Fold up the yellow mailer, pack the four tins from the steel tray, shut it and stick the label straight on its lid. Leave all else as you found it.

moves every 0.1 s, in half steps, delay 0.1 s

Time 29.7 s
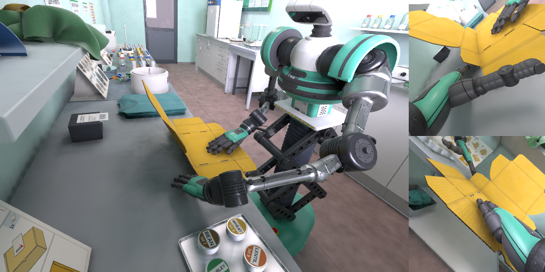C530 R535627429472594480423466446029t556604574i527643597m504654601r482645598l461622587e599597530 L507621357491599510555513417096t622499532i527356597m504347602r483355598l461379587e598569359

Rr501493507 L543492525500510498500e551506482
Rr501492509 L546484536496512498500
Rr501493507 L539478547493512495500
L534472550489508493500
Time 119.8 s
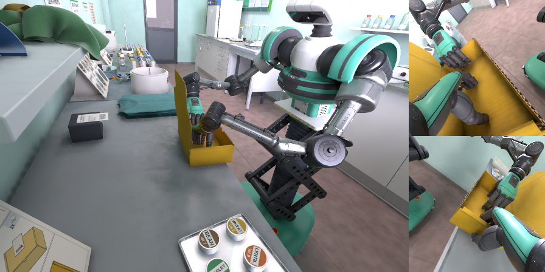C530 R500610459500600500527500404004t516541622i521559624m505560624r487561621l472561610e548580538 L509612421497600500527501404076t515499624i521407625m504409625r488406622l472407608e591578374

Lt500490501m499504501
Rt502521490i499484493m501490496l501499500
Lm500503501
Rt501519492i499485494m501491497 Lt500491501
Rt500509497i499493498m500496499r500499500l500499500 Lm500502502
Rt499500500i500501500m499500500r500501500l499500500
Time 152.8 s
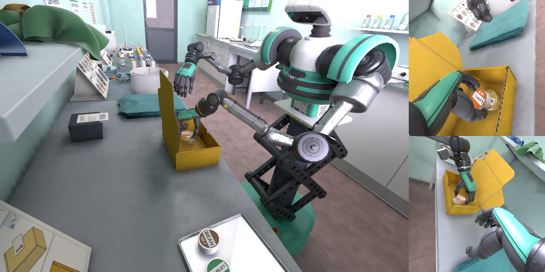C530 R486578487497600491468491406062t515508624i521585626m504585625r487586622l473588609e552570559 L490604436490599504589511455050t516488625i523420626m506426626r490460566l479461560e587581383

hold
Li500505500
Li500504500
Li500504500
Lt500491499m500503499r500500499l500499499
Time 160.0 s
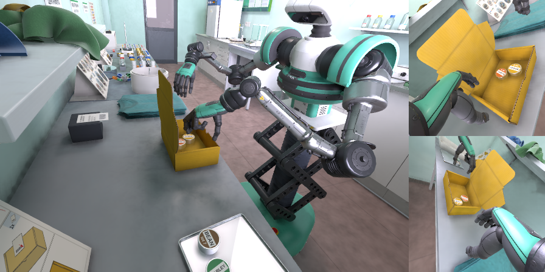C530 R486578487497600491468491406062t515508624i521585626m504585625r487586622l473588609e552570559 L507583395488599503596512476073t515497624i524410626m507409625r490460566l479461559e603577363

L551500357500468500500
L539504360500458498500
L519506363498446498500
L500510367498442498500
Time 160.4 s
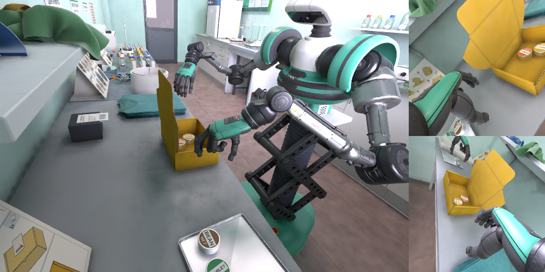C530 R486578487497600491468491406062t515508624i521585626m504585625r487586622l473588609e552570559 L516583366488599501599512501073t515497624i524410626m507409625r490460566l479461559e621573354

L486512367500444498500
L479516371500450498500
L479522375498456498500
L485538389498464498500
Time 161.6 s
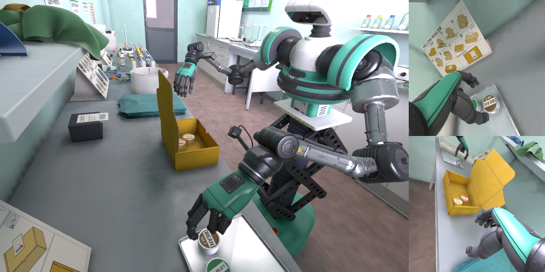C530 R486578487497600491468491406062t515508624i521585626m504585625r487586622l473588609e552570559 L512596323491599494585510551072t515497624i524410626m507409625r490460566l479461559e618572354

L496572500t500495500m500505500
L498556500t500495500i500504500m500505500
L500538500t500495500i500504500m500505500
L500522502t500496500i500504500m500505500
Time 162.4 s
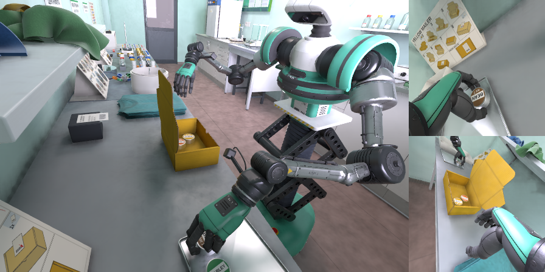C530 R486578487497600491468491406062t515508624i521585626m504585625r487586622l473588609e552570559 L511611323491599494585510551049t515486624i524421626m507423626r490460566l479461559e618576357

Lt500501500i500506500m500501500
Lt500496500i500502500m500502499
Lt500486498i499505499m500506498r500500498l500499498
Lt501477496i499508498m499510497r500500497l501500497
Lt502476495i499511498m499511497r500500497l501500497
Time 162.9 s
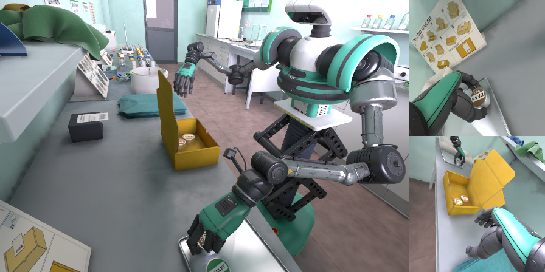C530 R486578487497600491468491406062t515508624i521585626m504585625r487586622l473588609e552570559 L511611323491599494585510551046t515486624i524424626m507425625r490460566l479461559e618576357

Lt502475495i499512498m500513497r500500497l501500498
Lt502476495r500500497l500500498
Lr500500497l500500498
L500492502r500500497l500500498
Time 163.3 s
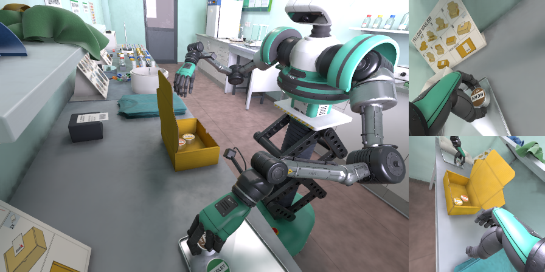C530 R486578487497600491468491406062t515508624i521585626m504585625r487586622l473588609e552570559 L511611323491599494585510551044t515484624i524425625m506425626r490460562l479461555e618576357

L499458508500502500500
L500420516500506500500r500499497l500499498
L502402536500514500500
L505406559500524500500
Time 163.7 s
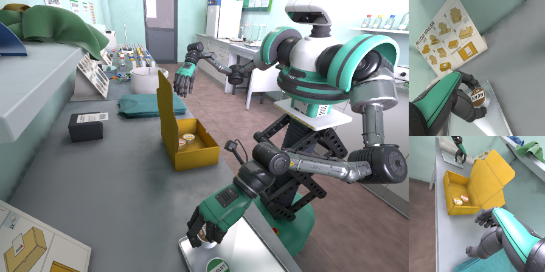C530 R486578486497600491468491406062t515508624i521585626m504585625r487586622l473588609e552570559 L511603324491599494586510550044t515484624i524425625m507425626r491460558l479460553e618574356

L505422589500534500500r499499499l500499499
L505440611502542500500
L505462629502548498500
L502476637500550498500i498512498r500498499l500499499
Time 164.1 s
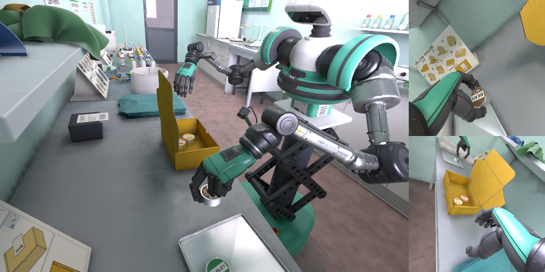C530 R486578487497600491468491406062t515508624i521585626m504585625r487586622l473588609e552570559 L512587341489599496595511530044t515484624i524425625m507425626r490459557l478459551e619571353

L493486642500552500500
L485490643502550500500
L473492642502548498500
L461498636502544498500
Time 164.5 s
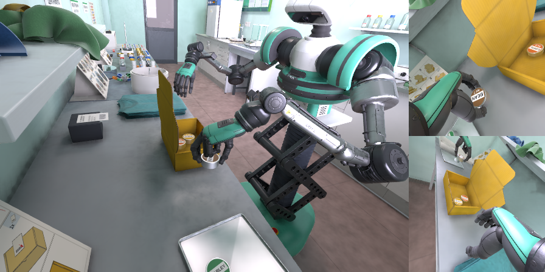C530 R486578487497600491468491406062t515508624i521585626m504585625r487586622l473588609e552570559 L511583369489599499599511496044t515484624i524425626m507425626r490457556l478458550e616573355

L450510627502538500500
L444526614502532500500
L444552594502524500500
L449576570502518500500
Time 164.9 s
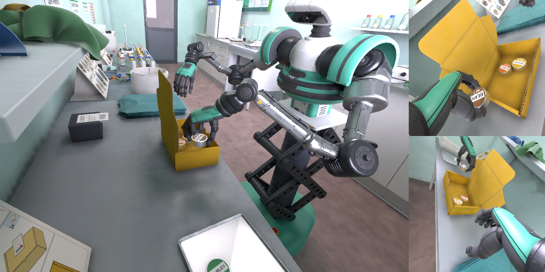C530 R486578487497600491468491406062t515508624i521585626m504585625r487586622l473588609e552570559 L501585395490600503595510469044t515484624i524425626m507425626r490457556l478458550e601575362

L459592543502510502500
L469594522500506502500
L483578508
L494554501
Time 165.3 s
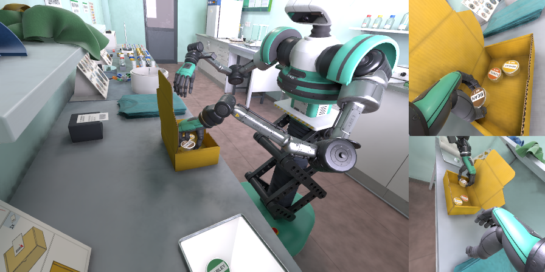C530 R486578487497600491468491406062t515508624i521585626m504585625r487586622l473588609e552570559 L493602405491600504591510460044t515484624i524425626m507425626r490457556l478458550e596579370

L500534500
L502522500
hold
L500504500
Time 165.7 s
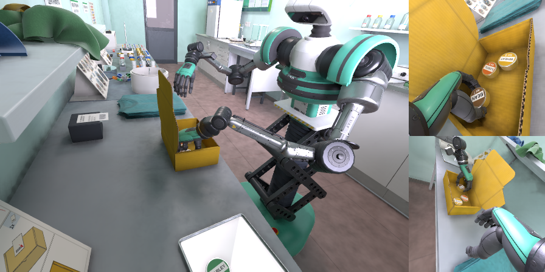C530 R486578487497600491468491406062t515508624i521585626m504585625r487586622l473588609e552570559 L492610406491599504591510460044t515484624i524425626m507425626r490457556l478458550e597581372

hold
hold
Lt502481497i499509498m499509497
Lt501494499i500503499m500503499
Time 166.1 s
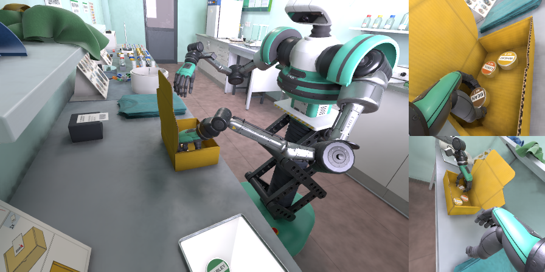C530 R486578487497600491468491406062t515508624i521585626m504585625r487586622l473588609e552570559 L492611406490599504591510460044t515484624i524425626m507425626r490457556l478458550e598581372

Lt500501500i500499500m500499500
Li500499500
Lt500501500i500498500m500498500
Lt500502500i500498500m500498500
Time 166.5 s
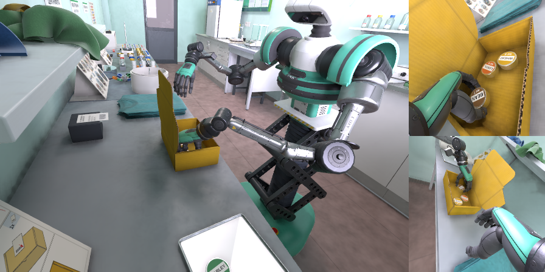C530 R486578487497600491468491406062t515508624i521585626m504585625r487586622l473588609e552570559 L492611406490599504591510460048t516487624i524423625m506424626r490457556l478458550e598581372

Lt500505500i500494500m500493500r500501501l500501501
Lt499509500i500490500m500489500r500501502l501503503
Lt499509500i500489500m500488500r500502506l500501504
Lr500501504l500501503
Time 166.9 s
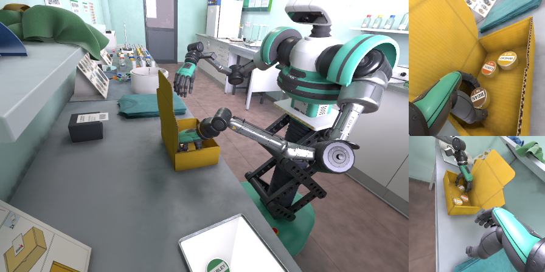C530 R486578487497600491468491406062t515508624i521585626m504585625r487586622l473588609e552570559 L492611406490599504591510460060t515492624i524416625m506416626r490458557l478459552e598581372

Lt500502500r500501506l501501505
Lm500498499r500501505l501501504
Lr500501503l501500504
Lr500500502
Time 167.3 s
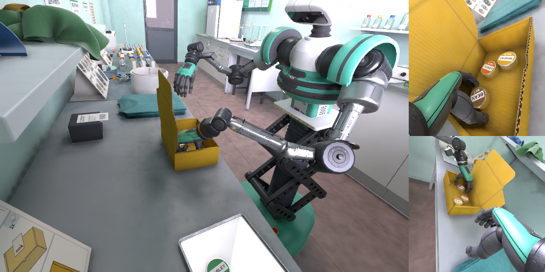C530 R486578487497600491468491406062t515508624i521585626m504585625r487586622l473588609e552570559 L492611406490599504591510460073t515497624i524409625m506409625r490460564l479461558e598581372

Ll500500501
hold
L502492500
L512460501
L524424501500498500500m500501500
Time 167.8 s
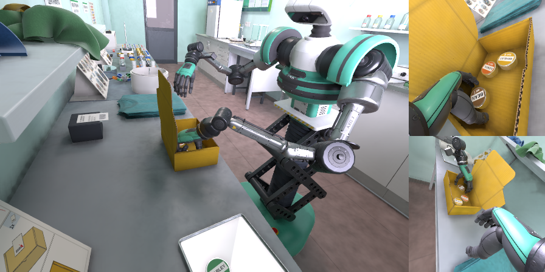C530 R486578487497600491468491406062t515508624i521585626m504585625r487586622l473588609e552570559 L492610406491599504591510460073t515497624i524409625m506408625r490460566l479461559e598581372

L537400492500496500500
L545398477500492500500
L552408450500486500500
L558426422502482500500
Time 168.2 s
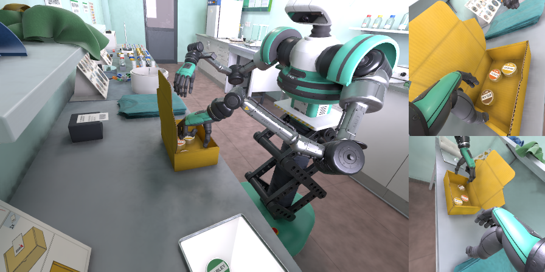C530 R486578487497600491468491406062t515508624i521585626m504585625r487586622l473588609e552570559 L500590403489599503593511464072t515497624i524409625m506409625r490460566l479461559e599578367

L559456396502476500500
L557480378500470500500
L552496369500460500500
L544502368500452500500
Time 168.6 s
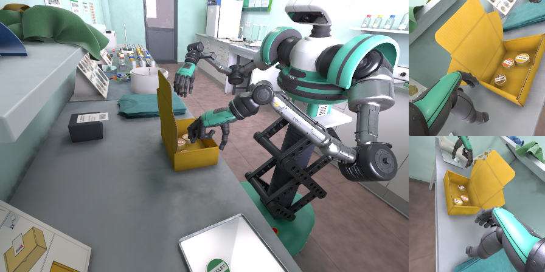C530 R486578487497600491468491406062t515508624i521585626m504585625r487586622l473588609e552570559 L511582382488599502598512482072t515497624i524409625m506409625r490460566l479461559e612574357

L528506364500448498500
L515508359500450498500
L503508357500454498500
L499508359498458498500
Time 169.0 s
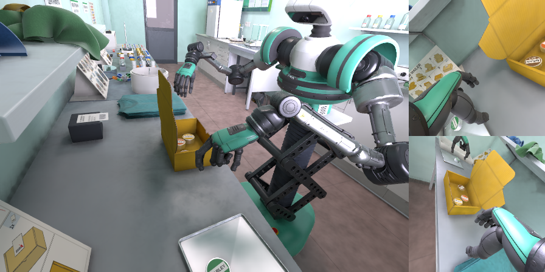C530 R486578487497600491468491406062t515508624i521585626m504585625r487586622l473588609e552570559 L516584354488599499598512516072t515497624i524409625m506409625r490460566l479461559e623571353

L497508361498462498500
L496512367498466500500
L499520375498470500500
L502530383498474500500
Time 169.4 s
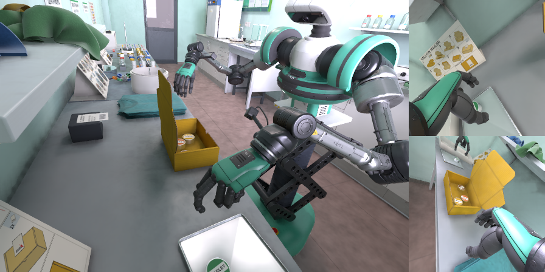C530 R486578487497600491468491406062t515508624i521585626m504585625r487586622l473588609e552570559 L515586326490599496591511540072t515497624i524409625m506409625r490460566l479461559e622569351

L506546400500480498500
L508556420500486500500
L506542452
hold
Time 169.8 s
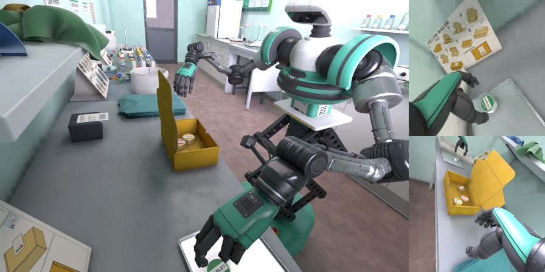C530 R486578487497600491468491406062t515508624i521585626m504585625r487586622l473588609e552570559 L517595307491599496585510552072t515497624i524409625m506409625r490460566l479461559e619568351

L500502498
hold
hold
hold
L496532498t500495500i500505500m500505500
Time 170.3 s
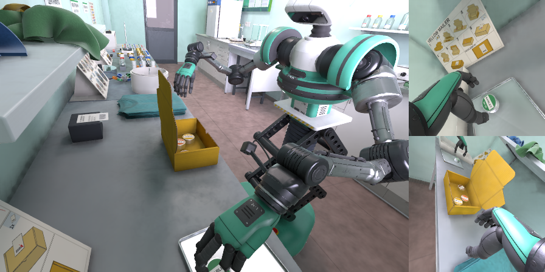C530 R486578487497600491468491406062t515508624i521585626m504585625r487586622l473588609e552570559 L517596307491599495585511552072t515497624i524409625m506409625r490460566l479461559e619568351

L493560495
L494572497i500505500m500505500
L496556498t500496500i500505500m500505500
L500538500t500496500i500505500m500505500
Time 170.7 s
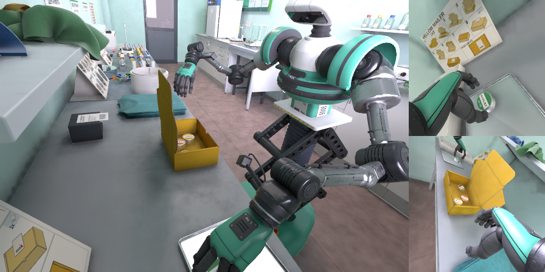C530 R486578487497600491468491406062t515508624i521585626m504585625r487586622l473588609e552570559 L516605306491599495585510552063t515492624i524414625m506414625r490460566l479461559e618570353

L500522500t500496500i500505500m500505500
Lt500496500i500505500m500505500
Lt500496500i500505500m500505500
Lt500496500i500505500m500504500
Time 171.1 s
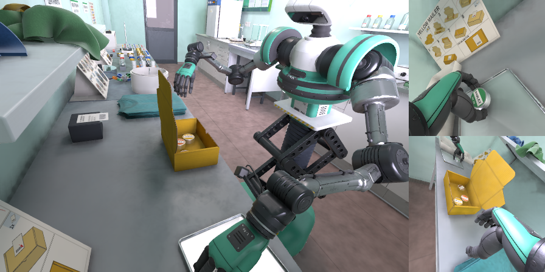C530 R486578487497600491468491406062t515508624i521585626m504585625r487586622l473588609e552570559 L516611306491599495585511552052t515488624i524421625m506420625r490460566l479461559e618572354

Lt500496500i500505500m500504500
Lt500501500i499500500m500504500
Lt500499500i500501500m500500501
Lt501490499i499505499m500503499r500500499l500500499
Lt501480497i499510498m500507498r500500497l501500497
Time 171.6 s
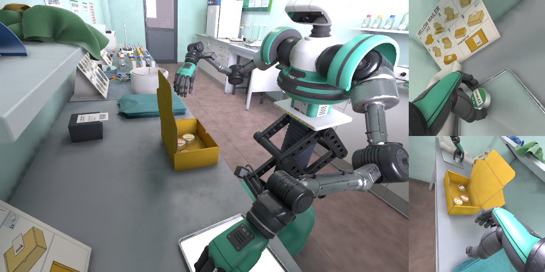C530 R486578487497600491468491406062t515508624i521585626m504585625r487586622l473588609e552570559 L515611306491599495585511552048t515487625i524424626m506425626r490460566l479461559e618572354

Lt502475496i499512498m500510497
Lr500500497l501499497
Lt502476495i499514498m499511497r500500497
Lm499512497r500500497l500500498
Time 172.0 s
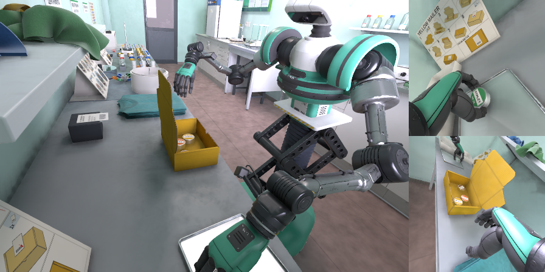C530 R486578487497600491468491406062t515508624i521585626m504585625r487586622l473588609e552570559 L515611306491599495585511552044t515485625i524425625m506425625r490460562l479460556e618572354

L502492502t501476495i498514497r500500497l500500498
L501458510500504500500
L499420522500508500500m500511497r500499497l500499498
L496402546498518500500
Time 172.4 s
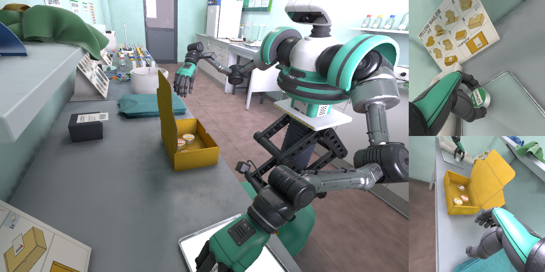C530 R486578486497600491468491406062t515508624i521585626m504585625r487586622l473588609e552570559 L515606307491599495586511550044t515485624i524425626m506426625r490460559l479460554e619571353

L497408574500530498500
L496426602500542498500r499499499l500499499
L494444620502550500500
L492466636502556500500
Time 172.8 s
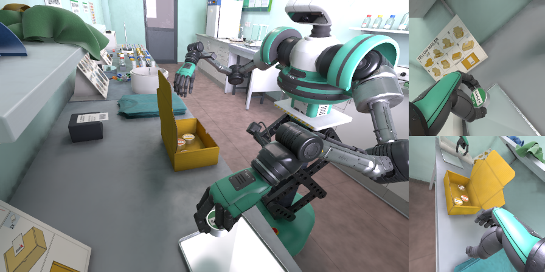C530 R486578487497600491468491406062t515508624i521585626m504585625r487586622l473588609e552570559 L515589323490599496595511530044t515485624i524425625m506426625r490459557l478459552e621568350

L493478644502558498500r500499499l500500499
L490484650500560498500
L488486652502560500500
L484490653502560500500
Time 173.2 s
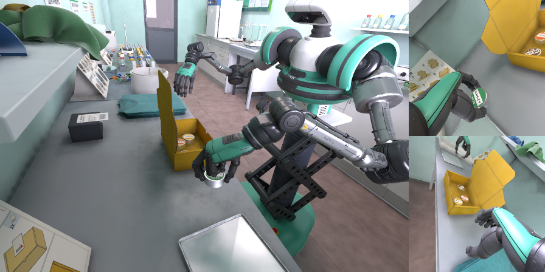C530 R486578487497600491468491406062t515508624i521585626m504585625r487586622l473588609e552570559 L513584352490599500599510490044t515485624i524425625m506426625r490458556l478459551e620568351

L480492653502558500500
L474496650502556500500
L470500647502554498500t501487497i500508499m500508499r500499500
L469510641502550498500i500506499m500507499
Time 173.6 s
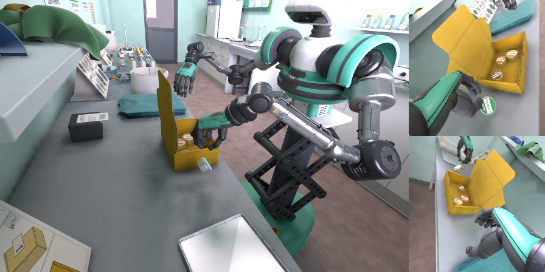C530 R486578487497600491468491406062t515508624i521585626m504585625r487586622l473588609e552570559 L509583383491599504587510452009t516462620i522439623m506437622r490458556l478459551e610571355

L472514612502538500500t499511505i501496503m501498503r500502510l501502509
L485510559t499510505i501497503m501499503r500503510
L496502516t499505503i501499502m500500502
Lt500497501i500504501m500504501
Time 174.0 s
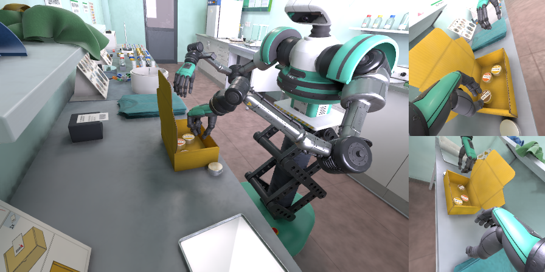C530 R486578487497600491468491406062t515508624i521585626m504585625r487586622l473588609e552570559 L504585401492599506575510435014t515467624i524438625m507439625r490460565l479461559e599573362

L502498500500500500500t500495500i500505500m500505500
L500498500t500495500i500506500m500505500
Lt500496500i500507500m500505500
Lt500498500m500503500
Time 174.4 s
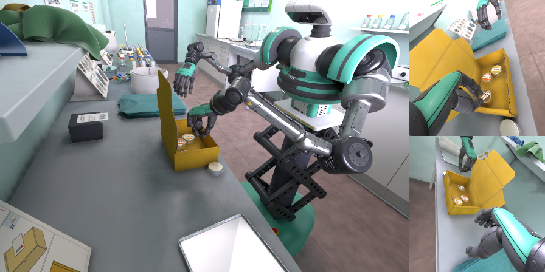C530 R486578487497600491468491406062t515508624i521585626m504585625r487586622l473588609e552570559 L504585401492599507575510435002t515462624i524444626m506444625r490460566l479461560e599573362

L504500498500492500500t500508500i500492499m500492500
L509500495500482500500t500514500i500486500m500485500
L513500492500474500500t500518500i500480499m500483500
L515500490500468500500t500518500i500483500m500482500
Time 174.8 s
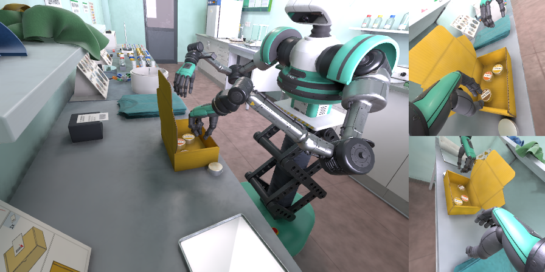C530 R486578487497600491468491406062t515508624i521585626m504585625r487586622l473588609e552570559 L505585401492599506580510441020t515471624i524436626m506435625r490460566l479461560e600573361

L515500490500466500500t500518500i500482500m500483500
L515500490500466500500t500518500i500482500m500482500
L515502490500466500500
L517504490500464500500m500494500
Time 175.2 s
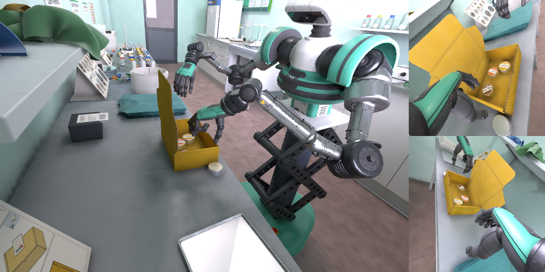C530 R486578487497600491468491406062t515508624i521585626m504585625r487586622l473588609e552570559 L508585398491599504592510461066t515494625i524413626m507412626r490460566l479461560e605575360

L518504488500462500500
L518502488498462498500
L515504490498464498500
L515506490500464498500
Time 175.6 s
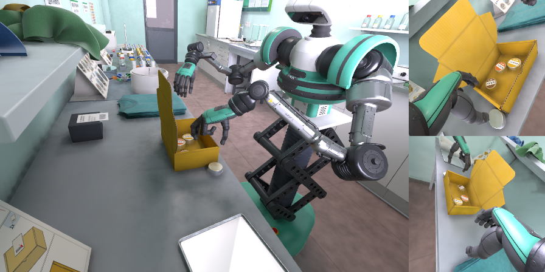C530 R486578487497600491468491406062t515508624i521585626m504585625r487586622l473588609e552570559 L512586396491600501599509487073t515498624i524410625m507409626r490460566l479461560e610577361

L515508490500464498500
L515508490500464500500
L515512490500466500500
L515518492500468498500
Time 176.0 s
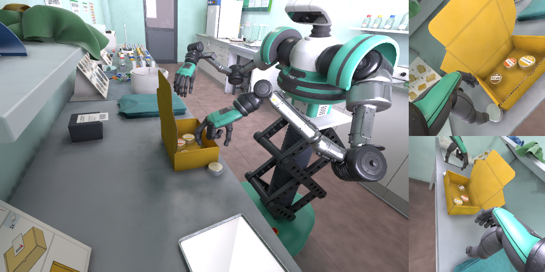C530 R486578487497600491468491406062t515508624i521585626m504585625r487586622l473588609e552570559 L515587394491600500599509512073t515498624i524410625m507409626r490460566l479461560e611579362

L513522492498468496500
L511526491498470496500
L509518493500478498500
L504510497500490500500
